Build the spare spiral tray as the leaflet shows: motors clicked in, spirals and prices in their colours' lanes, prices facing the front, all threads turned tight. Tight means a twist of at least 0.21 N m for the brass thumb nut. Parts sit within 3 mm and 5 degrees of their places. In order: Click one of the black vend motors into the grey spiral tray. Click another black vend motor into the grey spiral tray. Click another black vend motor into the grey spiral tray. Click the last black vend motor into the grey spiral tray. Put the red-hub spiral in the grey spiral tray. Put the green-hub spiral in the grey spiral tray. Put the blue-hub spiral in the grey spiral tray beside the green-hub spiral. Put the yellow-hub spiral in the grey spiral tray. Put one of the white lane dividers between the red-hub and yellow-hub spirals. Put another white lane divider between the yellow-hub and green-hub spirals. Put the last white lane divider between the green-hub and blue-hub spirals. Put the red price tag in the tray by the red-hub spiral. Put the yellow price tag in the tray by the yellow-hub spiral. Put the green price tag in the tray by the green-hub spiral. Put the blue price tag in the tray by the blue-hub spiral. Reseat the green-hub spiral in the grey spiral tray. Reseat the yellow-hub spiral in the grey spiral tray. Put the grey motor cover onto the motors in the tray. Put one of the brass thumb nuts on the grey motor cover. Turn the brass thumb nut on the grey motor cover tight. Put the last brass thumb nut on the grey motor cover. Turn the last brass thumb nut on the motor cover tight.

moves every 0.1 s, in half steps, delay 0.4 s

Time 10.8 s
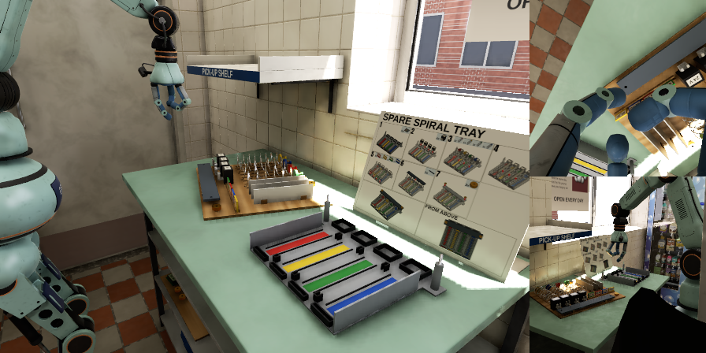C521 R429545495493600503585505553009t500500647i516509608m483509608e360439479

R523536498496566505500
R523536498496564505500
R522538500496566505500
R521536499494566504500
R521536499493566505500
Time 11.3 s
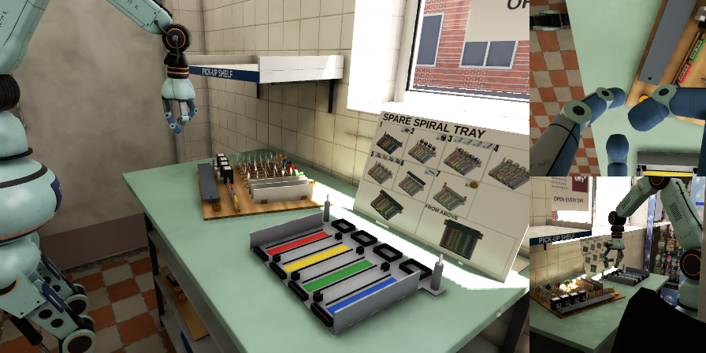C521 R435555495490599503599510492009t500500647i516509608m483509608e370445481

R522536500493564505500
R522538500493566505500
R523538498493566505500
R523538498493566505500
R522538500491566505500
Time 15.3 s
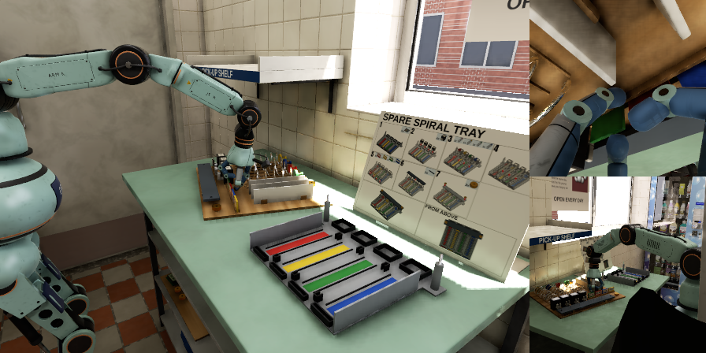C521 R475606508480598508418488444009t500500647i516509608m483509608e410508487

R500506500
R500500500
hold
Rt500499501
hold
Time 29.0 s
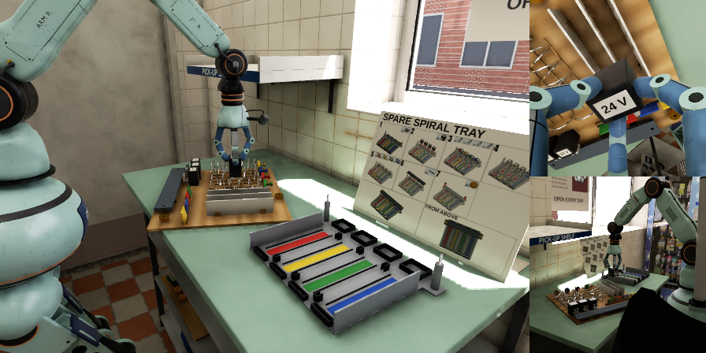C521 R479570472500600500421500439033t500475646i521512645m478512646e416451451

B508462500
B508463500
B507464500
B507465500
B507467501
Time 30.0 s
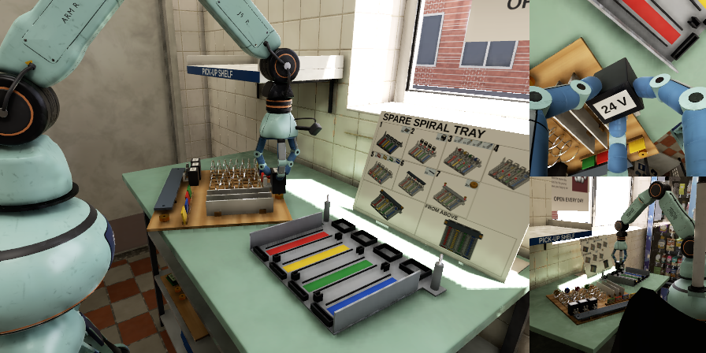C521 R509570443499600500421500439033t500475646i521512645m478512646e445451421

B504480500
B504482501
B503485501
B503487500
B502490500
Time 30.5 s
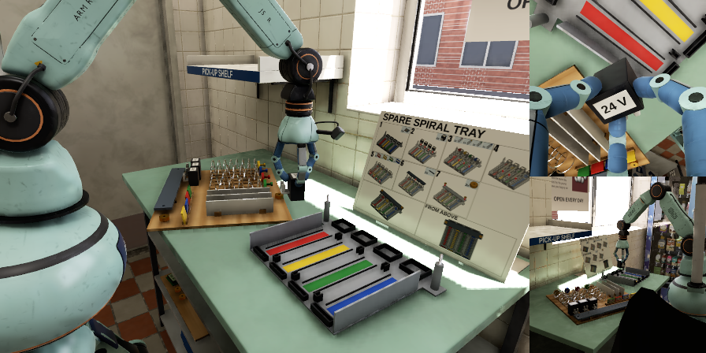C521 R519570433499600500421499439033t500475646i521512645m478512646e456451411

Rt500526486i474483483 B501493500
B501496500
hold
hold
hold
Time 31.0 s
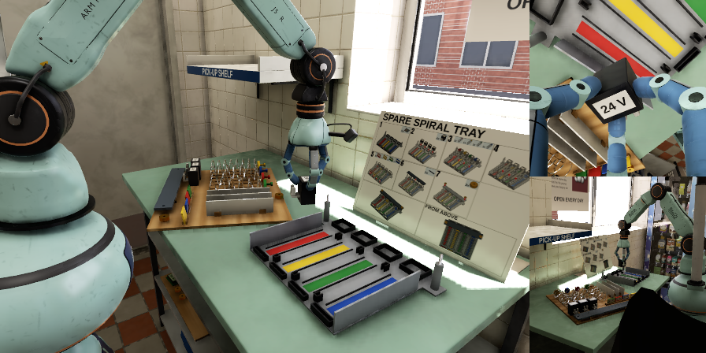C521 R524571428499600500421499439033t500474646i520511645m478512646e462451406

hold
hold
hold
R506490505500498500500
R515484511500494500500
R526496519500488500500
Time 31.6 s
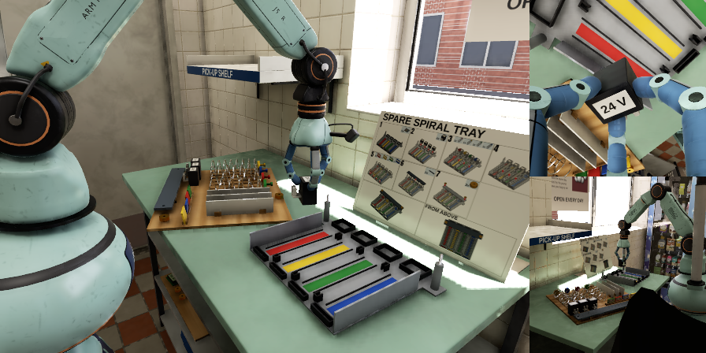C521 R524570428500600500421500439033t500474646i521511645m478512646e462451405

R538514527500484500500
R546526533500482500500t500527486i475483484
R548534534500480500500
R554542539501478498500
R561548545501476498500
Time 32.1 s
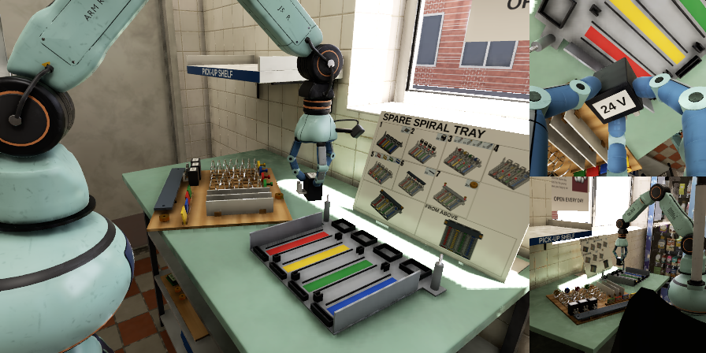C521 R528569431500600500425500434033t500474646i521511645m478512646e464453406

R563548545501474498500
R558548541501476498500
R546544533501482498500
R535542524501486498500
R520536514501492498500
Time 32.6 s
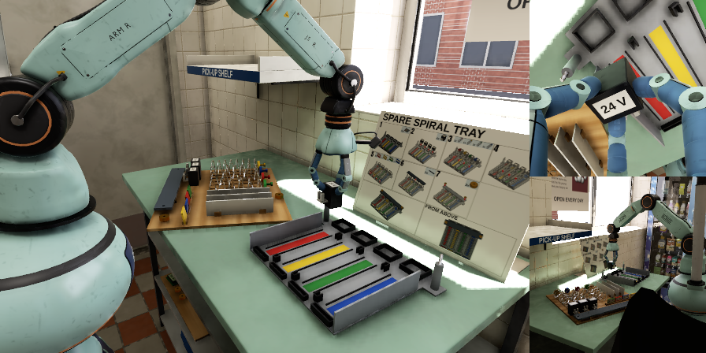C521 R541579440499600500438499422033t500474646i521511645m478512646e475467412

R510528507501496498500
R504514502
hold
hold
hold
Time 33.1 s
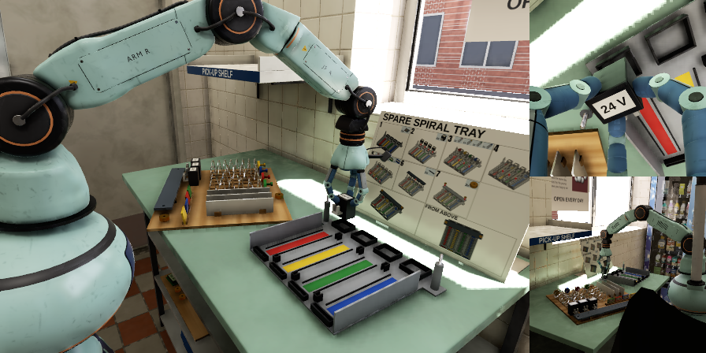C521 R553592449500600500451499413033t500474646i521511645m478512645e484485418

R500500500
R499504497502500501500
R498506495
R496508494503500504500i475484485
R496508494
R498510495
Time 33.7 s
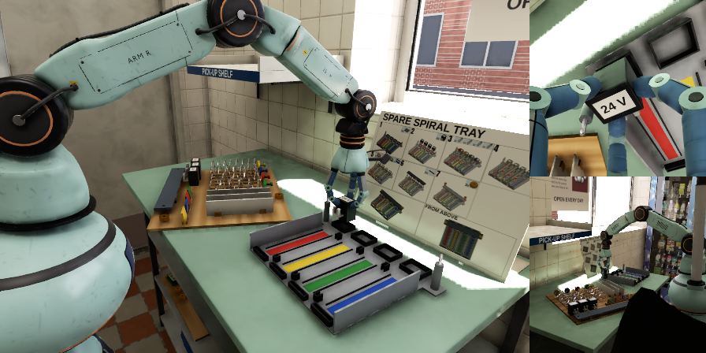C521 R553593449500600500452500412033t500474646i521511645m478512645e484486418

R499510497502500501500
R500510500
R500510500
R500510500
R500510500
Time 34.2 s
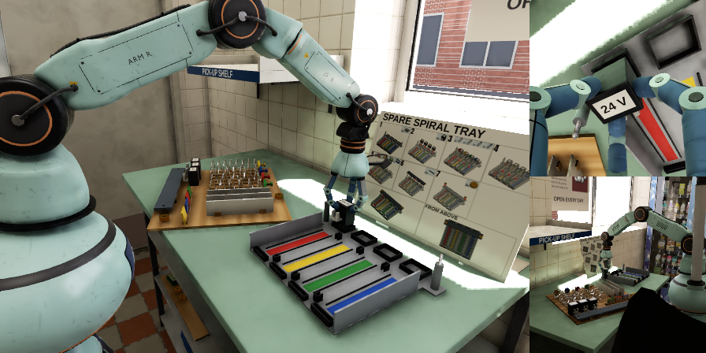C521 R552595447498600502452501412033t500474646i521511645m478512645e485487417

R500510500
R498512499
R498512499
R500514500i476484486m528478479
R500518500
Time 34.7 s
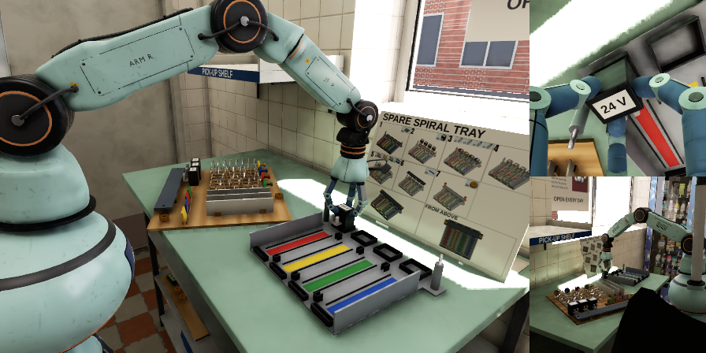C521 R552598447498600502452501412033t500474646i521511645m478512645e486489417

R498524499
R498528499
R498532499t500525487i471484481m530484481
R498536499
R498540499
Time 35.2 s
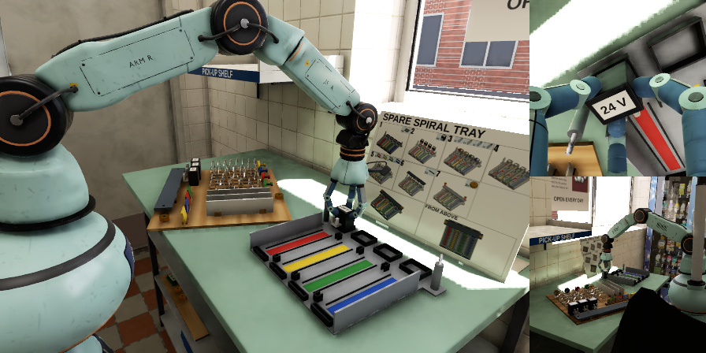C521 R552599447498600503452501412033t500475646i521511645m478512645e487489417

R496538503t500524488i475486485
R496540503
R504502502500500500500
hold
hold
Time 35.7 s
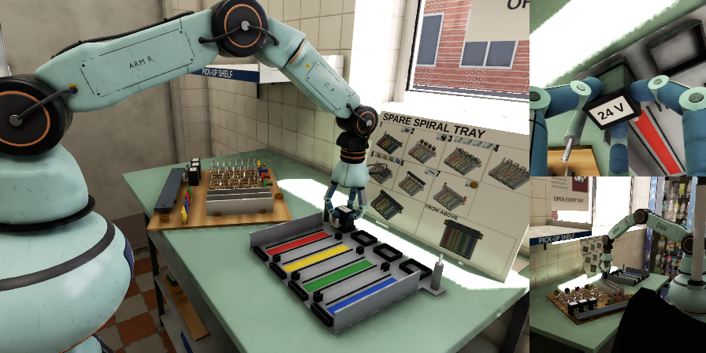C521 R553601447499600503452502413030t500476645i518510642m480514644e487490417

R501504503
hold
hold
R501500503
R501498503
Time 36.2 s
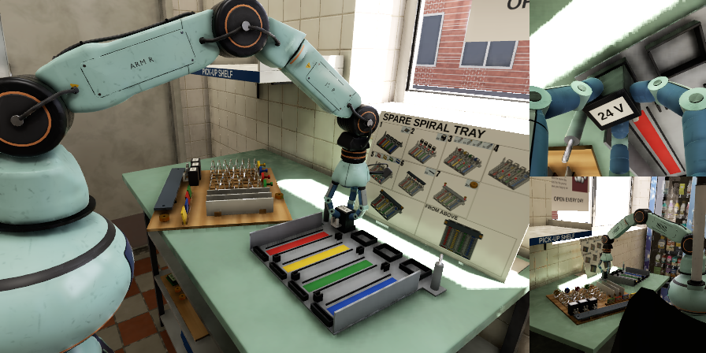C521 R553601447499600503451502413030t500476644i517511642m479515644e487490417

R501498503
hold
hold
Rt500512495i487492494m516489492
Rt500500499i499500500m501500500
Rt500498500i501501500m498501500
Rt500496500i503502500m497502500
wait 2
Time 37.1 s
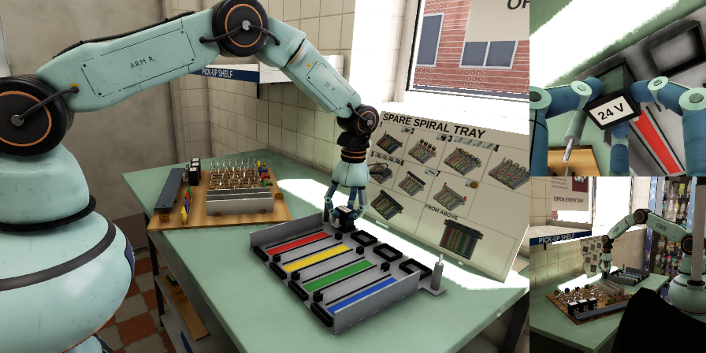C521 R553600447499600502451502413031t500476645i517511642m479515645e487490417

hold
Rm498499500
R500494500
R500480500m497499500
R495462502500498500500
R486448507500494500500
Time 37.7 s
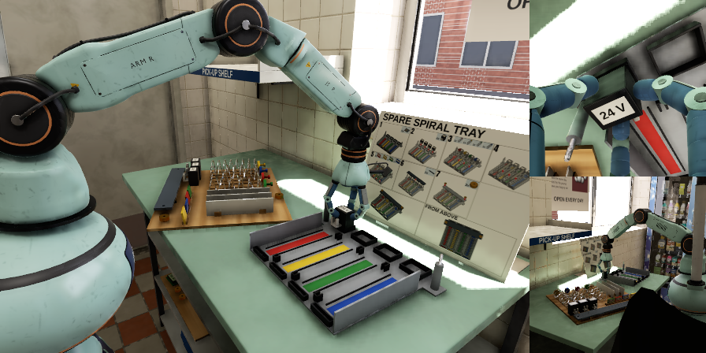C521 R553600447499600503452502413038t500472645i520513642m477517645e487490417

R466448519500488500500t500498501i503501502m499500501
R443458535500478500500t500497501i506502503m498500501
R427472547498470499500t500496501i507503503
R419484552498468499500t500497501m498500501
R416494555500466500500i504502502
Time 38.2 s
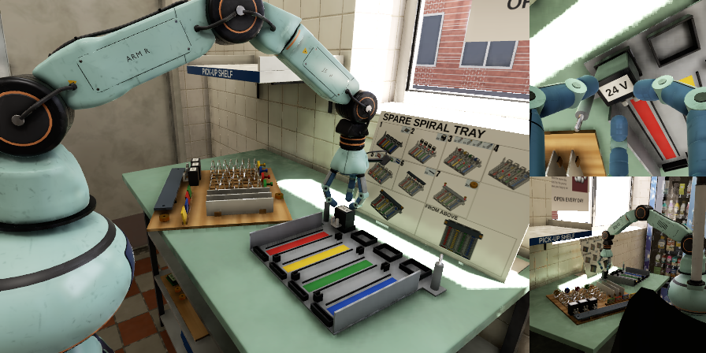C521 R551591448499600503454502411039t500472645i520513642m474516645e484484416

R412498558500464500500
R410500559500464500500t500499500
R410500559500466500500
R408500558500466500500
R408500558500464500500
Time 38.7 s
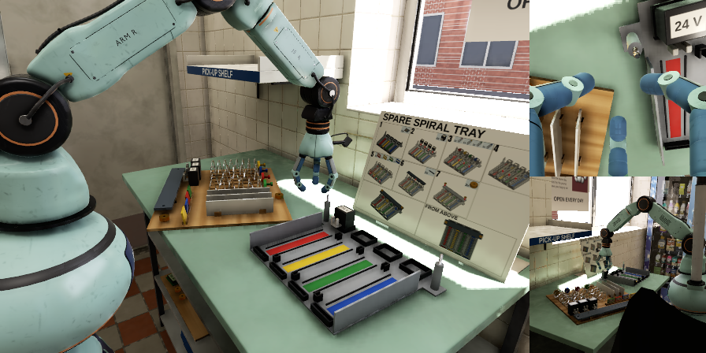C521 R530586461500600502482502402049t500467646i528516646m472517646e473471422

R411500557500464500500
R410500559499464502500
R410500559499464502500
R411500557500464500500
R411500557500466500500
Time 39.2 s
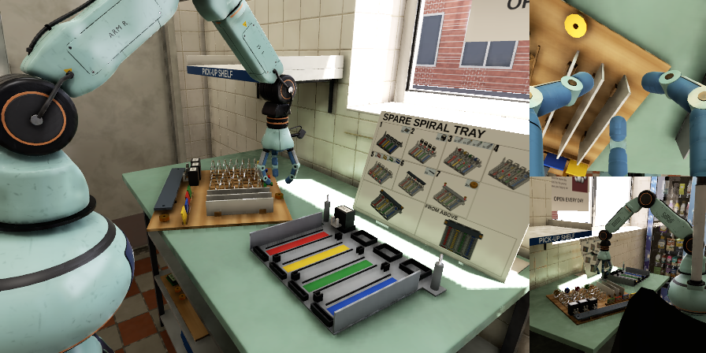C521 R505586477500600502515502401050t500467646i529517647m472517646e461464430

R410500559500464500500
R410502559500464500500
R407502560500464500500
R410500559500466500500
R411500557499466502500
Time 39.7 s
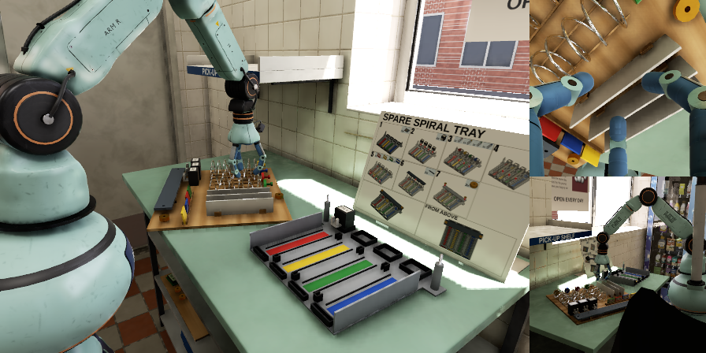C521 R481586492500600501547501412050t500467646i529517647m472517646e449461439

R413500556501466503500
R419500552502468501500
R429500546500470500500
R439500540500474500500
R446500538500478500500
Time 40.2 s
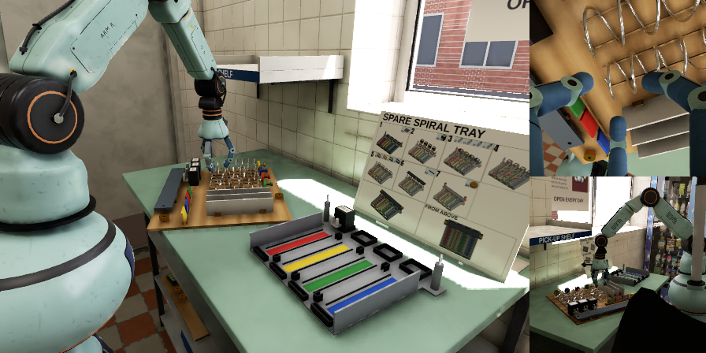C521 R458586506500600500571500430050t500467646i529517647m472517646e437463447

R449502538500480500500
R460504538500482500500
R481510535501484503500
R498518528501490503500
R504524515
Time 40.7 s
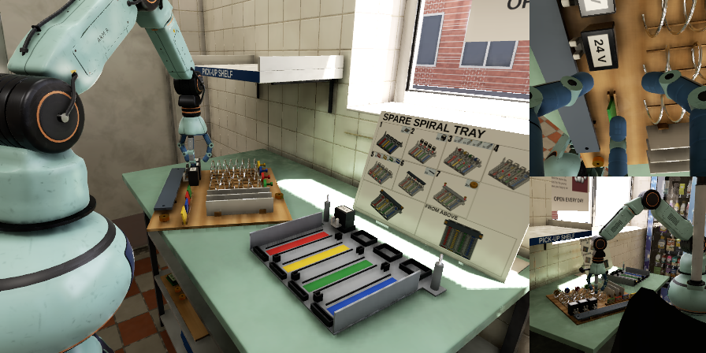C521 R438586520501600500588499453050t500467646i529517647m472517646e427466454

R502522505
hold
hold
hold
hold
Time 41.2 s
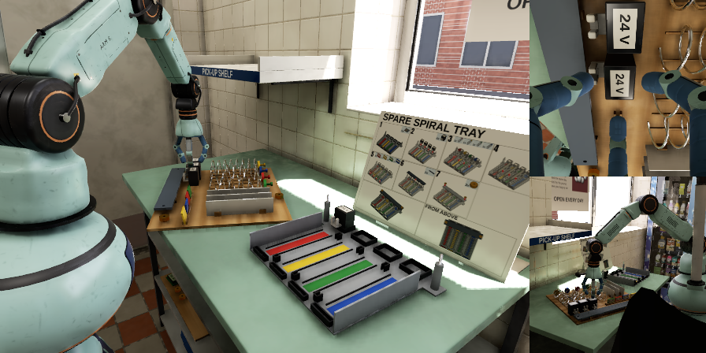C521 R434590526500600500592500461050t500467646i529517647m472517646e425472459

hold
R503504499
R503510499
R503512499
R503512499
R503512499
R503512499
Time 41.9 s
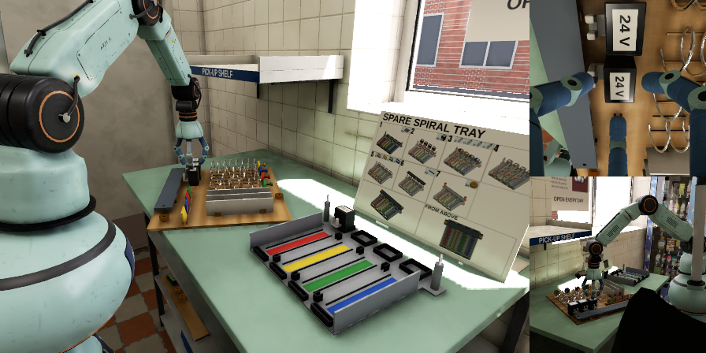C521 R434591526500600500592500461050t500467646i529517647m472517646e425473460

R501510498
R500510500
R500512500
R500512500
R500512500
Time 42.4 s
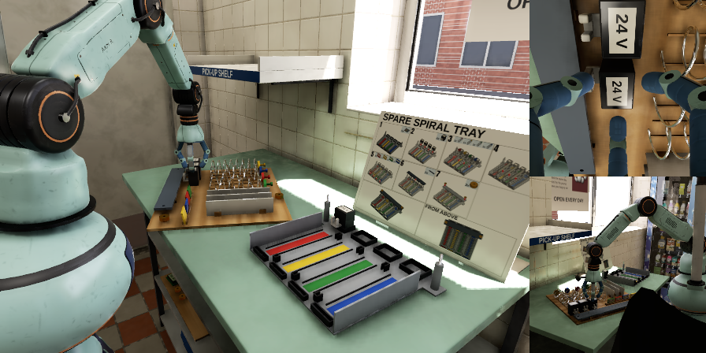C521 R435594526500600500592500461050t500467646i529517647m472517646e426475461

R500510500
hold
hold
hold
Rt500511500i489493499m510494500
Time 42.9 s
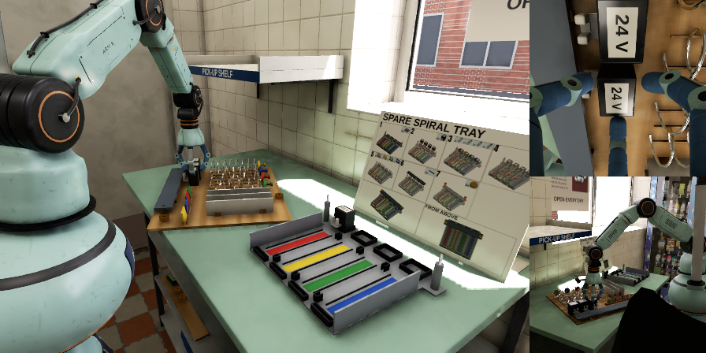C521 R435597526500600500592500461050t500467646i529517647m472517646e426477462

hold
Rt500511500i490494500m510494500
Rt500505497i493496496m507496496
Rt500515492i480488488m520488488
Rt500524486i469481478m530482478
R500490500t500525487m530483480
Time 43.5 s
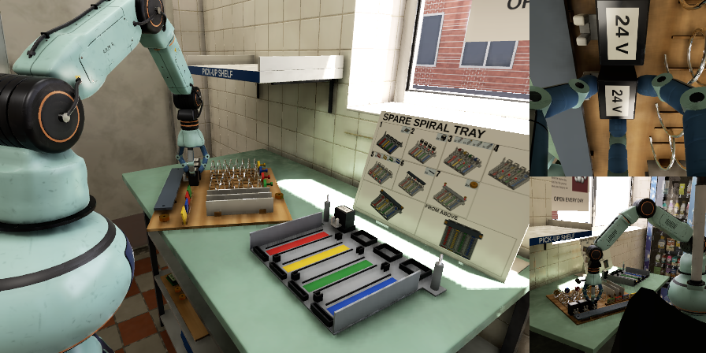C521 R435598526500600500592500461037t500473647i523513647m477514647e426477462

R500476500m528484481
R504458495501498498500m527484482
R514442489
R530436474498498499500
R551438458497496501500
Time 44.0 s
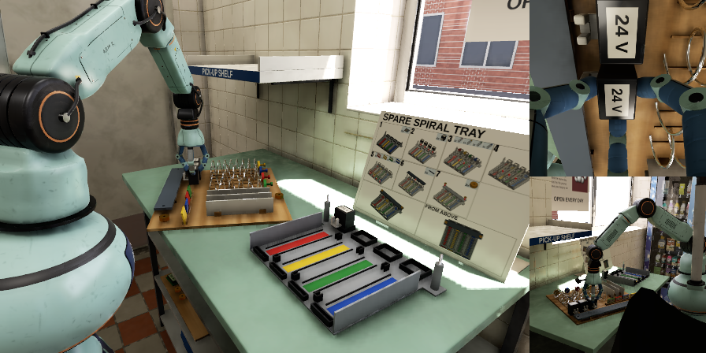C521 R435597526500600500592500461033t500474645i521513645m480512645e426477462

R567448443500492500500
R578464433500492500500
R585478430500492500500
R587488429498492499500
R586494428498492499500i472481480
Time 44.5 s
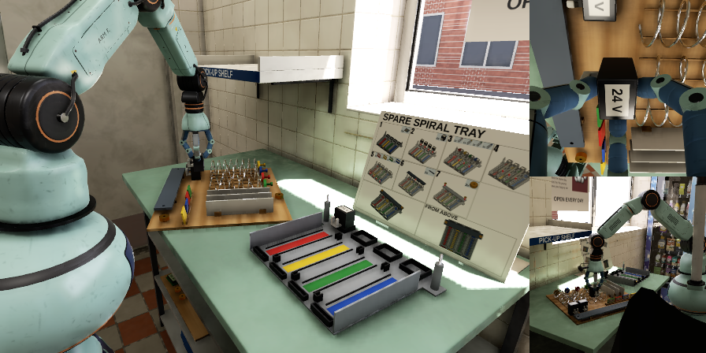C521 R443582519500600500593500464033t500474645i521513645m480512645e428466454

R586500428498492499500
R586502428500490500500
R586502428500490500500
R586502428498492499500
R586502428498492499500
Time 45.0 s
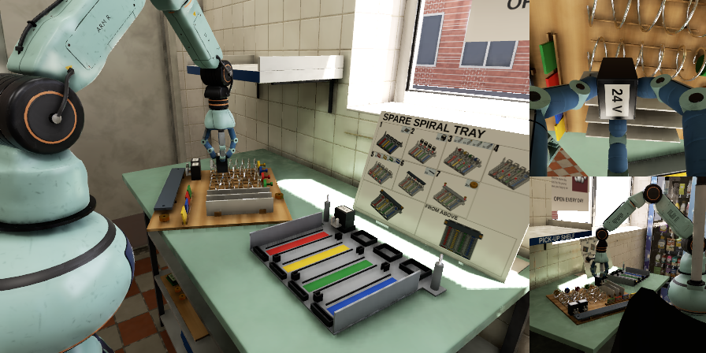C521 R466578500500600500596500471033t500474645i521513645m480512645e438458442

R587502429499492497500
R587502429499492497500i472480480
R585502430498492499500
R585504430500492500500
R586504426500492500500
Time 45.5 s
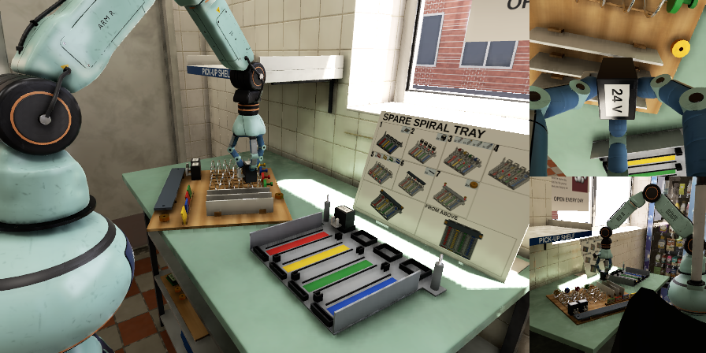C521 R487578483500600500598500479033t500474645i521513645m480512645e449456432

R586502428499492497500
R583502429499490497500
R583502429498490499500
R586504428498492499500
R588504427501492498500
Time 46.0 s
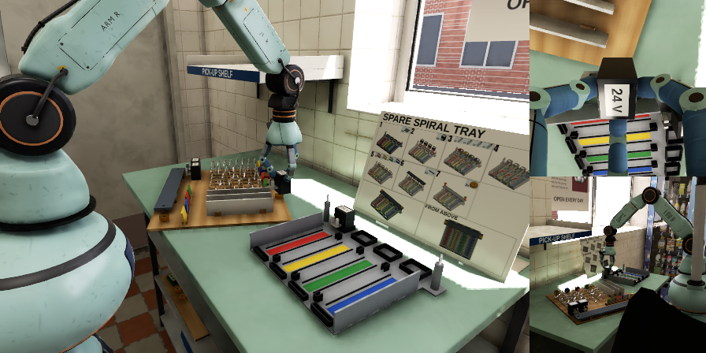C521 R514579461500600500599500487033t500474645i521512645m480512645e461458423

R584504431501492498500
R580504434498492499500i472479480m526484483
R580510443498492499500
R582518453
R575530469501496498500
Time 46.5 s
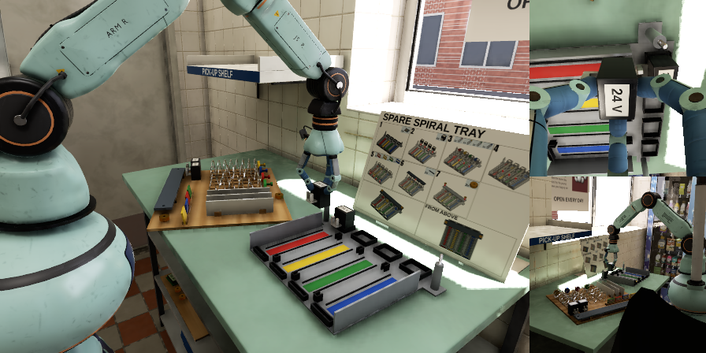C521 R537580442500600501600500496033t500474645i521512645m480512645e472465414

R556540494
R537542507
R518536509
R505524504
hold
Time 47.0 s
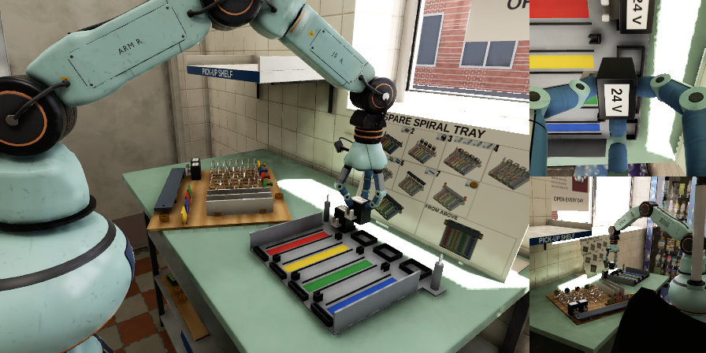C521 R556585431500600500600500501033t500474645i521512645m480512645e484478408

hold
R500498500
hold
R500502500
R500506500501500503500t500525487i473479480m525483484
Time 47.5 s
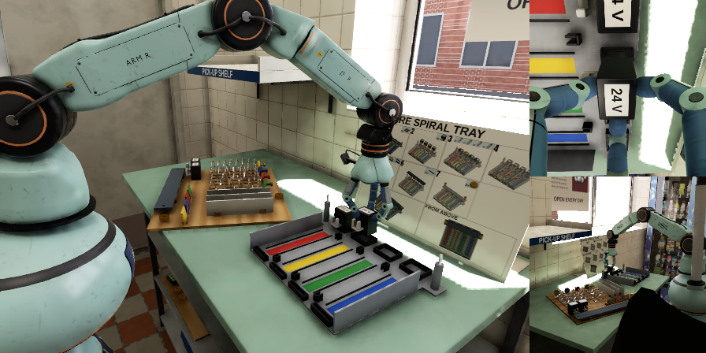C521 R562593432501600500600499502033t500474645i521512645m480512645e489487409

R500510500503500504500
R503510499503500504500
R501510498
R501512498502502501500
R500510500
R500510500
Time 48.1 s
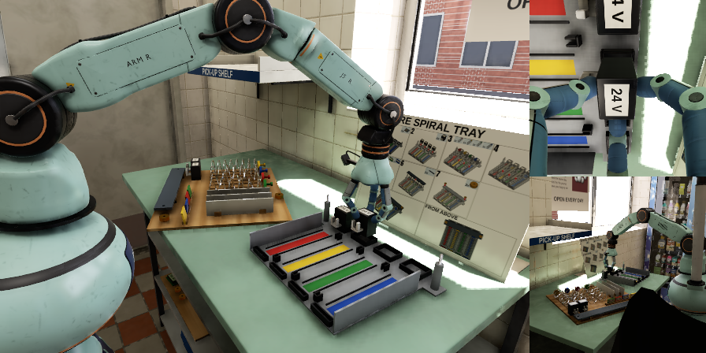C521 R562594432499600501600501501033t500474645i521512645m480511645e489489408

R500510500
R500512500
R500512500
R500510500
R500510500
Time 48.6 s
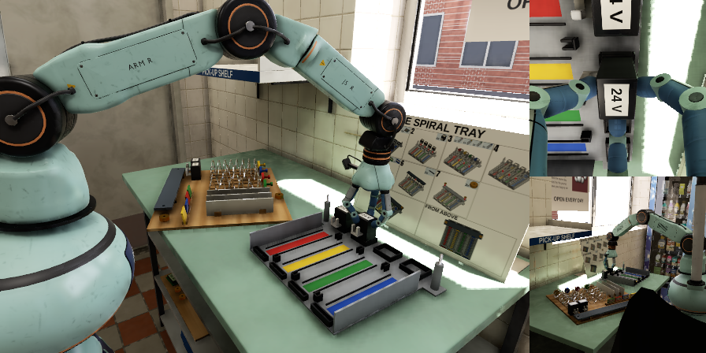C521 R562597432498600503600502501033t500474645i521512645m480511645e490491408

R500514500i473478480m525484485
R500518500
R498522499
R498526499t500524489i470483481m528484482
R498530499
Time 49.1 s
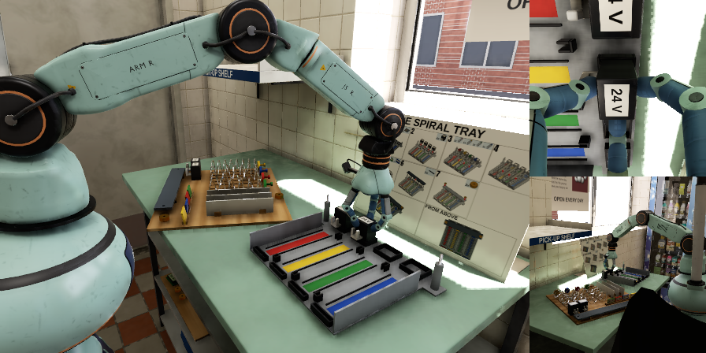C521 R562599432499600503600501501033t500474645i521512645m480511645e491493408

R500534500
R499536502
R498538504499500502500t500524489i472482481m525486485
R504502502500500500500
hold
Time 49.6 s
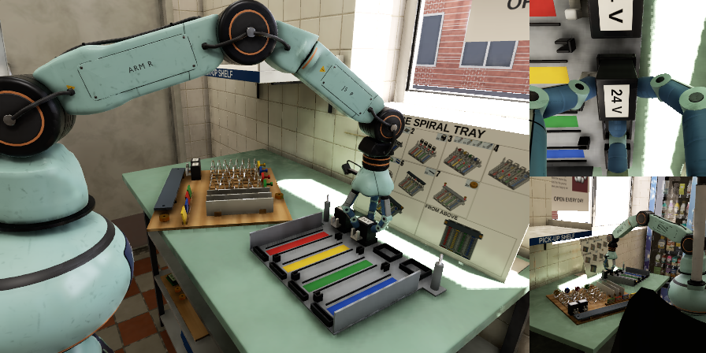C521 R562600431499600503600501501031t500474645i520513645m481511643e491494408

hold
hold
hold
hold
R503502504
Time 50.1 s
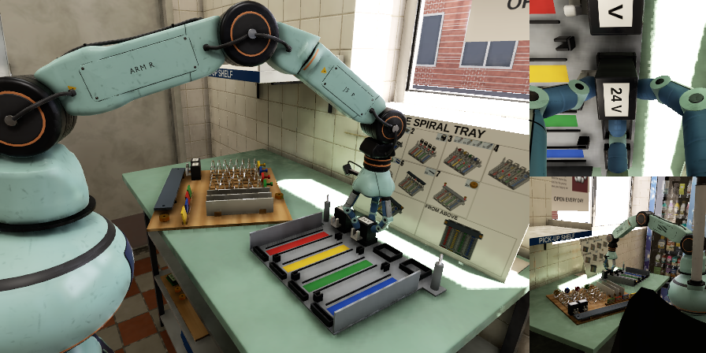C521 R562600431498600503600502501030t500474645i519513645m482510642e491494408

R503498504
hold
hold
R500500500500500500500
hold
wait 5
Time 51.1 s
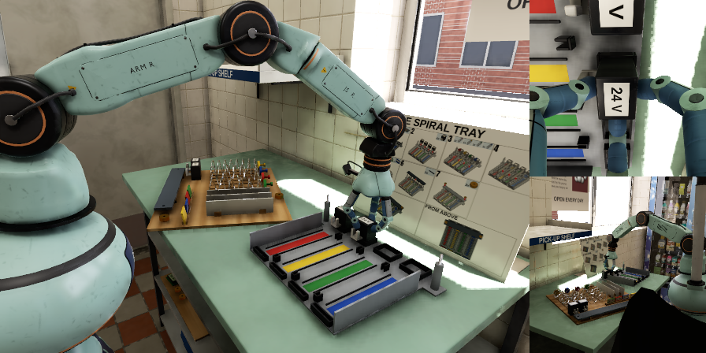C521 R562600431498600502600502501030t500474645i519513645m482510643e491494408

hold
R500500500500500500500t500518492i480487488m518490490
Rt500505498i494496497m506497498
Rt500499500i501501500m499500500
Rt500497500i502501500m497502500
Rt500496500i503501500
Rt500497500i502501500
hold
Rt500497501
R500496500t500496501
R500484500
R499468502t500496501
R492452507501502498500t500499500i502501500m497501501
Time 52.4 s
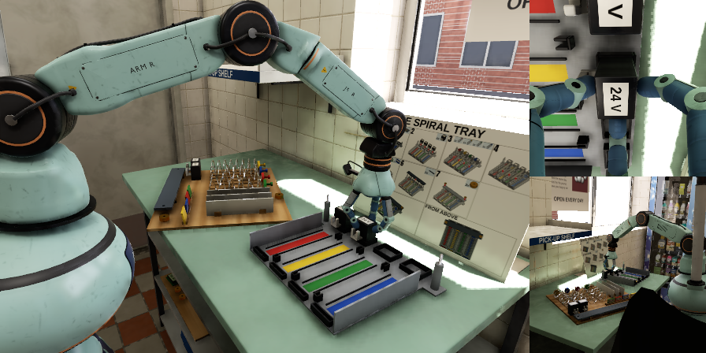C521 R562600431498600502600502501037t500472645i523515645m479512643e491494408

R479444516t500500501i504501501m495503503
R455450534500504500500t500500501i504501501m494504503
R434464550499506502500i504501501m495503502
R422478560499508502500t500499500
R420490561499506502500t500499500m498501501
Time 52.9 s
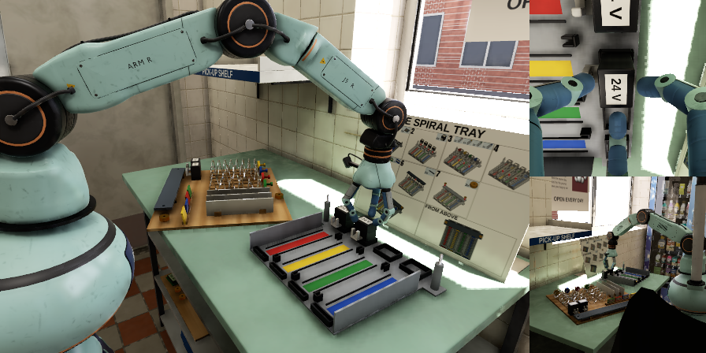C521 R562594432499600503600501501040t500468646i524515645m479512643e490489408

R416496564499506502500
R415500566500508500500
R413500567500508500500m499500500
R413500567499506502500
R413502567499506502500
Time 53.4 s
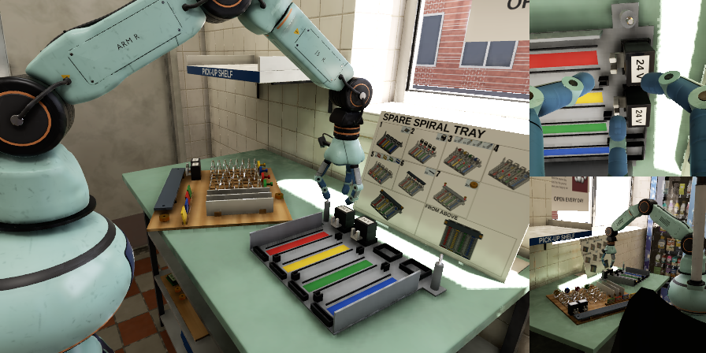C521 R547585443499600502600501496048t500467646i528516646m473516646e479474414

R413502567500508500500
R413500567500508500500
R415500566499508502500
R413502565501508503500
R415500566502506501500
